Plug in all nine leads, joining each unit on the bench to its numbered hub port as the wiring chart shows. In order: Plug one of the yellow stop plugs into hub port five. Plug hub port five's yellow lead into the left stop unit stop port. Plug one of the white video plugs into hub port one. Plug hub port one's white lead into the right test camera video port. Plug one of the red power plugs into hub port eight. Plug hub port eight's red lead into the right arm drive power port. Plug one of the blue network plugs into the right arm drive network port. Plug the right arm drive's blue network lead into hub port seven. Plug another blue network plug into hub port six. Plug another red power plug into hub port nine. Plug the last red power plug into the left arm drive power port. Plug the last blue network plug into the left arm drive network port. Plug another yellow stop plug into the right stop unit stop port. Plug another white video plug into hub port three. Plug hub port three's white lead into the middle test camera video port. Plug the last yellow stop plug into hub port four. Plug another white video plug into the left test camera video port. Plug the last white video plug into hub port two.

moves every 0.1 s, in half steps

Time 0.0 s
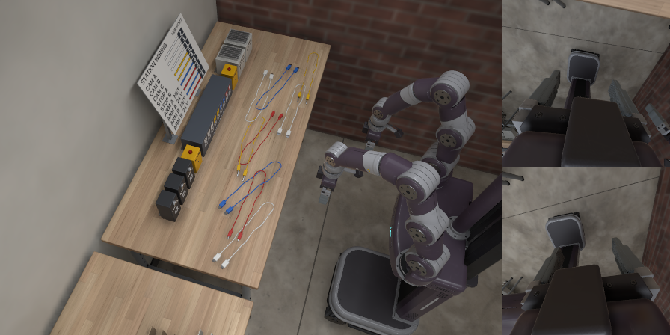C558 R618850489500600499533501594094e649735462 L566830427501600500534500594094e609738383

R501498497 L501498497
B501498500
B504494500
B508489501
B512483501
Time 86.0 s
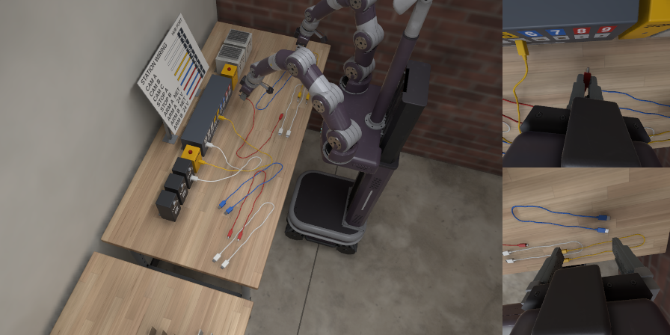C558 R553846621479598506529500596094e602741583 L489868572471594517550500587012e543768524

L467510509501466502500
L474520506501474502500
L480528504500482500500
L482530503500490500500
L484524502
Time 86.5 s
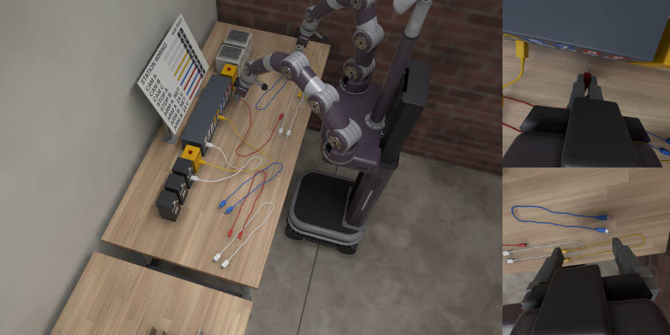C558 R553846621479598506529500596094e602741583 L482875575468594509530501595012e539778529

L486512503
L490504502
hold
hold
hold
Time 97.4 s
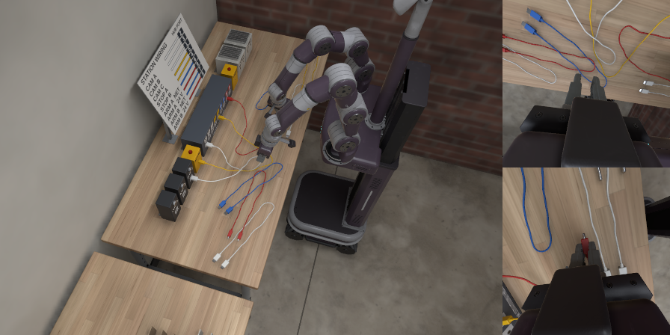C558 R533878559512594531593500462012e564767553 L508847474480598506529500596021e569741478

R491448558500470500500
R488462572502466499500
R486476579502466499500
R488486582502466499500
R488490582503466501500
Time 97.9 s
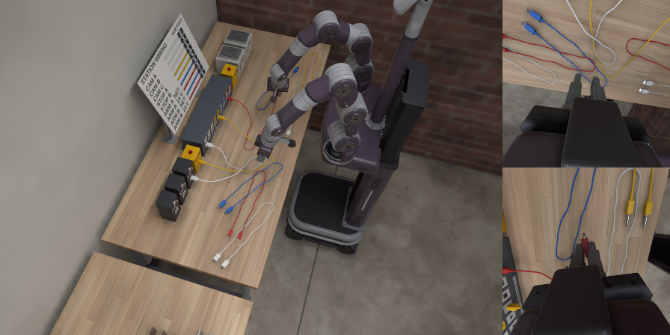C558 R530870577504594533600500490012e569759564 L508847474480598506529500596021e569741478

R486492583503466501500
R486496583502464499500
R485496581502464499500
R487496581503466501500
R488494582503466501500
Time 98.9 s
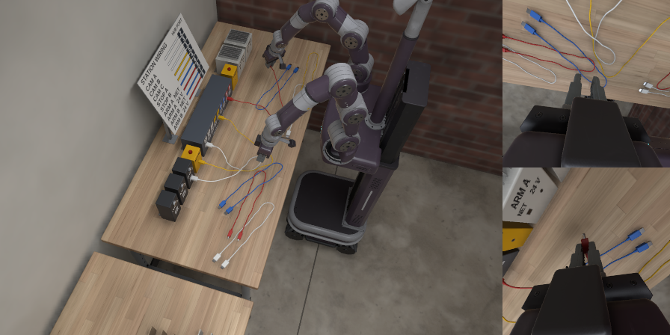C558 R520868624481595526582500557012e571758590 L508847474480598506529500596021e569741478

R488496578500464500500
R487496576500466500500
R485494577501466502500
R486494579501464502500
R485498577500464500500
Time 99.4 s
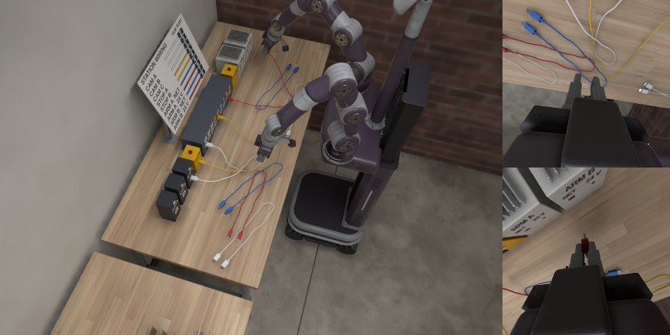C558 R516868646474595518558501581012e570761604 L508847474480598506529500596021e569741478

R485500577500464500500
R485504575503464501500
R484512569503466501500
R483524550503474501500
R484534530502480499500
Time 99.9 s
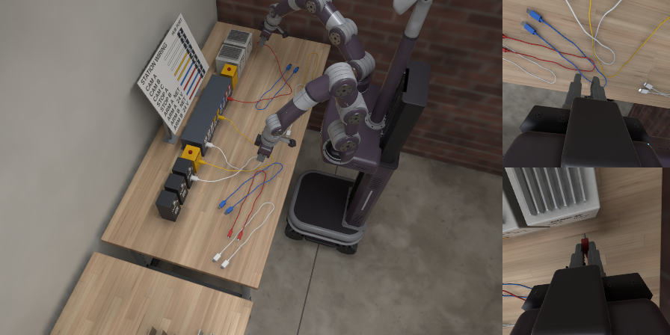C558 R511872664470595510532501595012e568773618 L508846474480598506529500596021e569741478

R484534515
R483526505
R486512501501500502500
R490502502
hold
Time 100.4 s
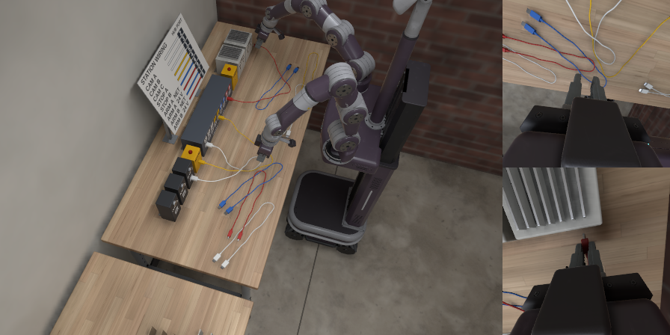C558 R507877666469595509530500595012e565780621 L508847474480598506529500596021e569741478

hold
R501498497
hold
hold
hold
hold
R501498497
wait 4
R497502499
R494502500
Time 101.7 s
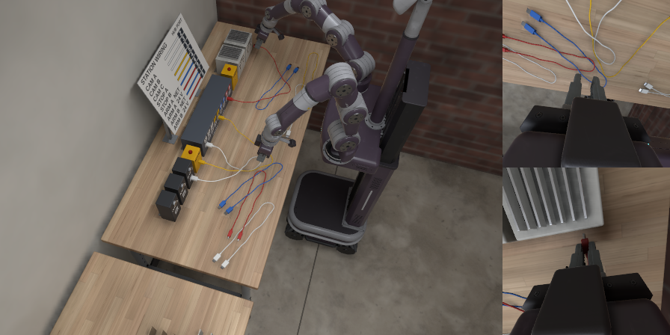C558 R506878665469595509530500595012e564781621 L508847474480598506529500596021e569741478

R490500502
R490498502
R492498501
R490498502
R486498503
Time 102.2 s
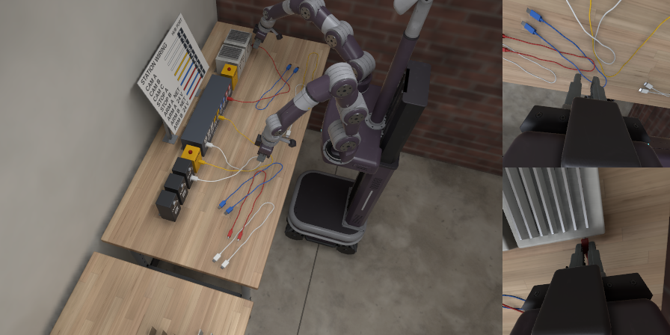C558 R504878666470595509530501595012e563783621 L508846474480598506529500596021e569741478

R484500504
R483500505501500504500
R481500506502500506500
R476500505
R474500506
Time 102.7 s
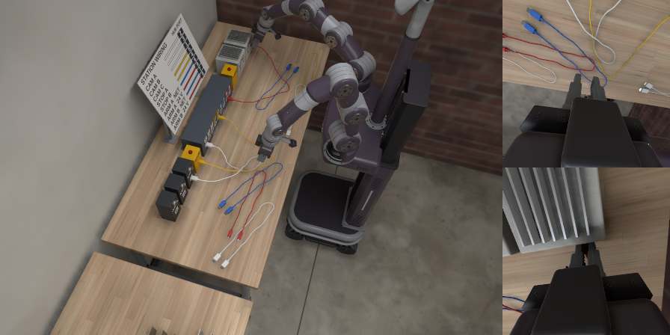C558 R502878667469595509530501595012e562785621 L508846474480598506529500596021e569741478

R474498506
R497500499501500502500
hold
hold
hold
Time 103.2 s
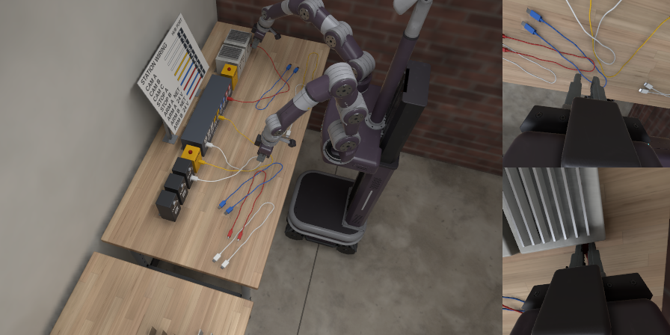C558 R502878667469595509530501595012e562784621 L508847474480598506529500596021e569741478

R496500500501498502500
hold
R495500498501500504500
R500500496
R505498496
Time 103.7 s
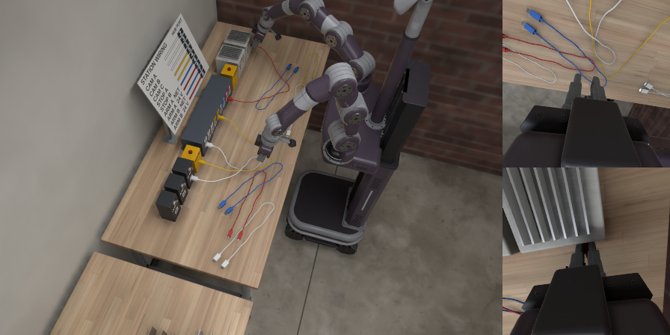C558 R502878667468594510530500595012e563783621 L508846474480598506529500596021e569741478

R505498496500498500500
hold
hold
hold
R501496497500500500500
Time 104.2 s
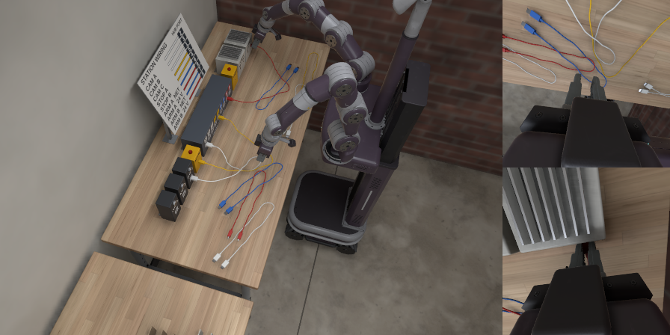C558 R502878667467594510530500595012e563783621 L508847474480598506529500596021e569741478

hold
hold
hold
R504496499500500500510
R504496499500500500509
hold
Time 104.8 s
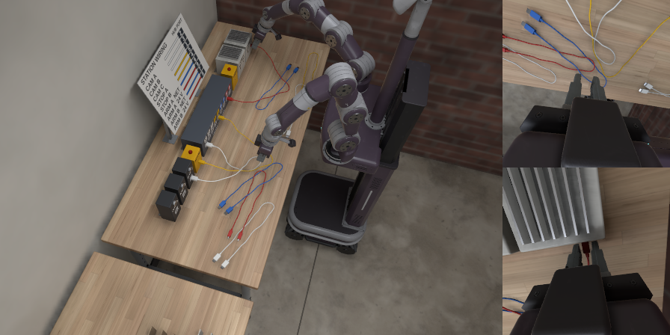C558 R503878667468594510530500595021e563783621 L508846474480598506529500596021e569741478

hold
hold
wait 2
R507486495
R512474493
R520468490500508500500
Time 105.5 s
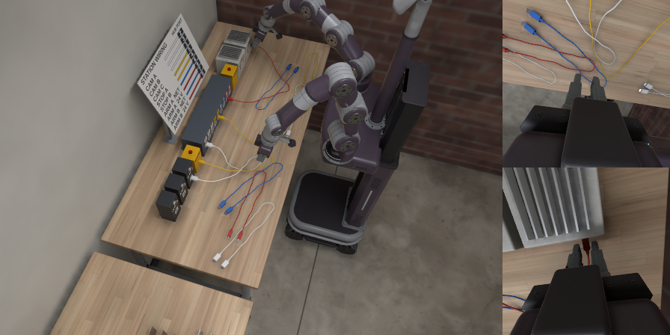C558 R503876666467594510530500595021e564780620 L508847474480598506529500596021e569741478

R525466486500516500504
R531470481500526500500
R536476477499534498500
R538484476499536498500
R540488476500538500500
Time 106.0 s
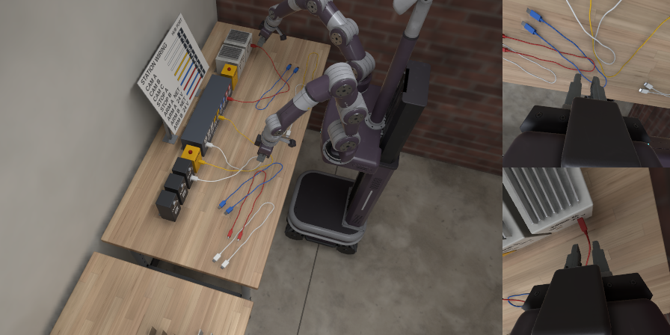C558 R512868661471594518553500585025e569769614 L508847474480598506529500596021e569741478

R542494475500538500500
R543496472499536498500
R541498473499536498500
R541500473500538500500
R542500475500538500500
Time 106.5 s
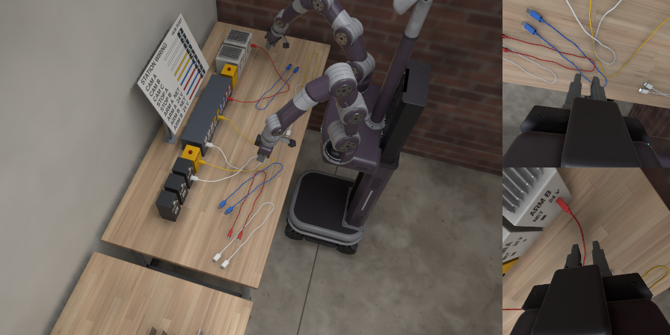C558 R523868654479594527580500560025e572762607 L508847474480598506529500596021e569741478

R544502474499538498500
R543504472502538499500
R543504472502538499500
R543506472500536500500
R541508473500536500500
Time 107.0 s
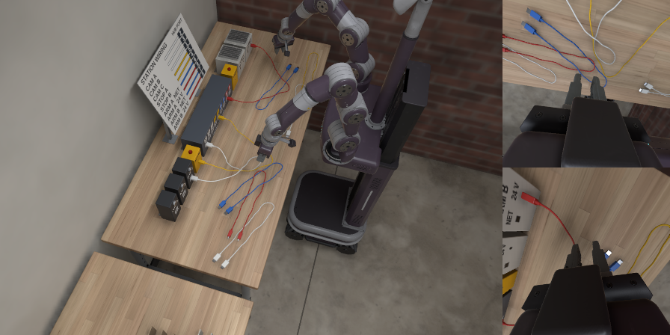C558 R535869646490594533596500529025e575759601 L508847474480598506529500596021e569741478

R541512473500538500500
R538516472500538500500
R535522475498538501500
R532530479498538501500
R526536483500536500500
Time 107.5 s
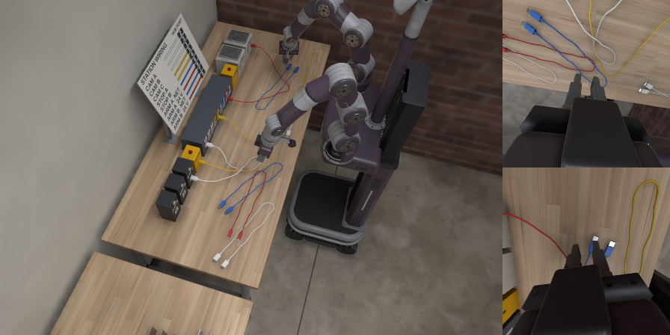C558 R545875639503594534600500493025e575762598 L508847474480598506529500596021e569741478

R517540489500534500500
R510534494500530500500
R506522498500520500500
R504510499500510500500
R502502499
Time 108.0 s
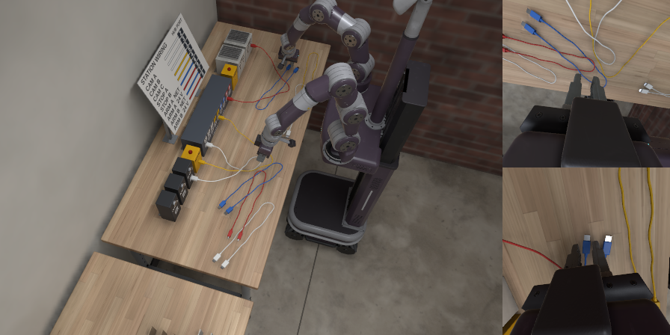C558 R548883638511594532595499470025e571768600 L508847474480598506529500596021e569741478

hold
hold
R502498499501502502500
R500502496501514502500
R498504494500526500500
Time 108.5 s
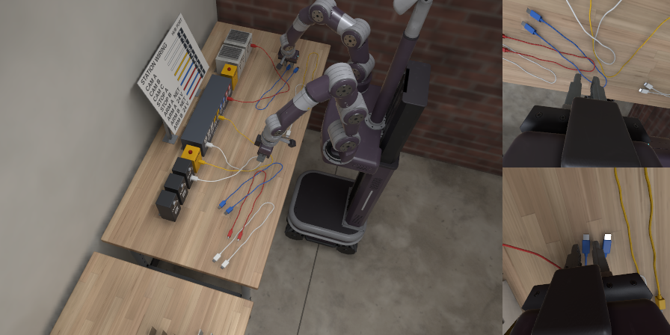C558 R547883637513594531593500462025e570768599 L508847474480598506529500596021e569741478

R496506495498530501500
R498506494499528503500
R499506496501518502500
R502510499
R502510499
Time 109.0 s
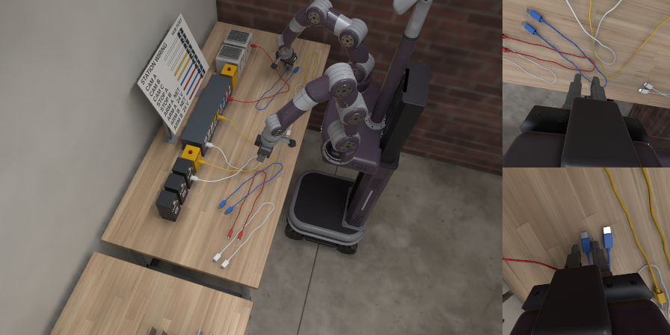C558 R547886637518594529585500447025e567771600 L508847474480598506529500596021e569741478

R502508499
R502510499
R502510499
R500510500
R500508500
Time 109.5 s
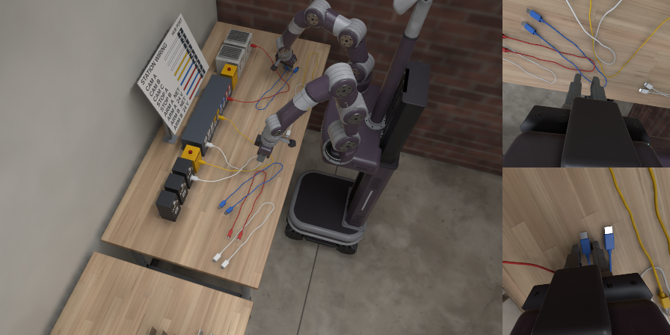C558 R547889637518594529585500447025e566774601 L508847474480598506529500596021e569741478

R502498499
hold
hold
hold
hold
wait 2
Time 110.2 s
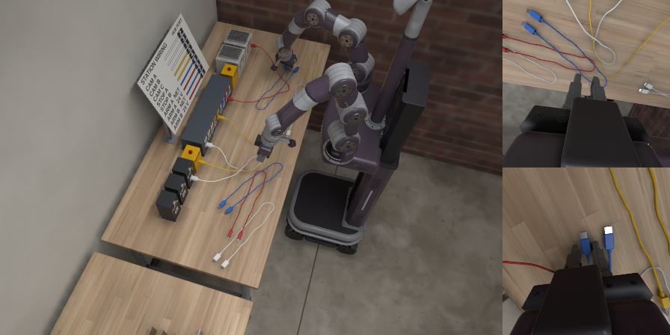C558 R547889637518594529585500447025e566774601 L508847474480598506529500596021e569741478

R502496499500500500475
hold
hold
hold
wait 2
R502486499
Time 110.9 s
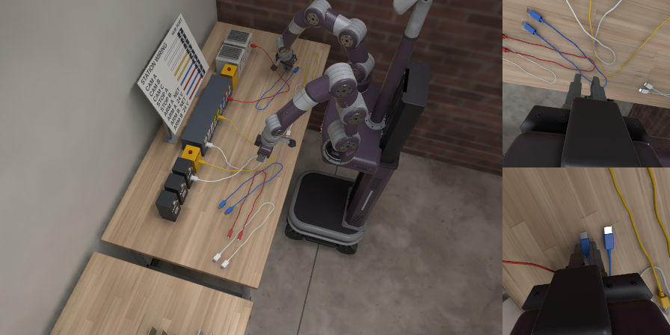C558 R547888637518594529585500447015e566773601 L508847474480598506529500596021e569741478

R502474499500498500500
R500468500500492500500
R498466501500484500500
R495468504500476500500
R491470506499468498500
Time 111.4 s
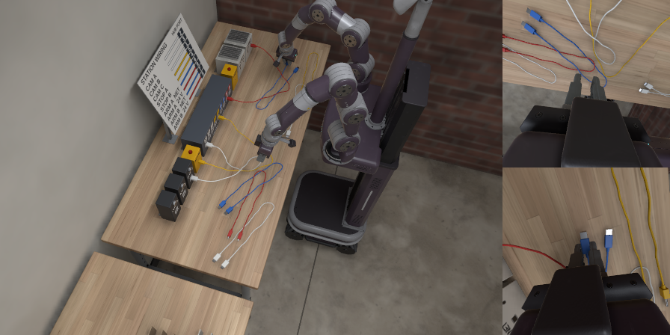C558 R545879637513594531592500461015e570767599 L508847474480598506529500596021e569741478

R488470507499464498500
R484472509500464500500
R480474510500466500500
R478476511500466500500
R476480510500464500500
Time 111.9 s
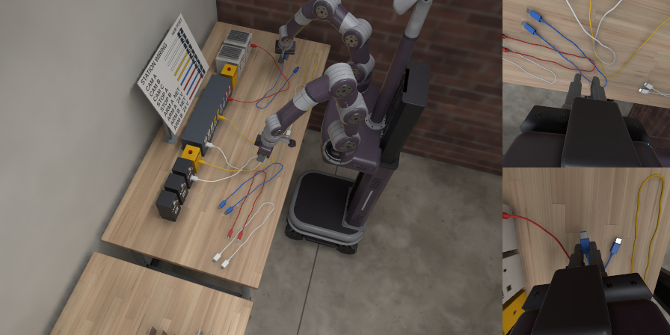C558 R539873640502594533600500495015e574762598 L508847474480598506529500596021e569741478

R474484510500464500500
R473486513500466500500
R473488513500466500500
R470490512501464502500
R470490512501464502500
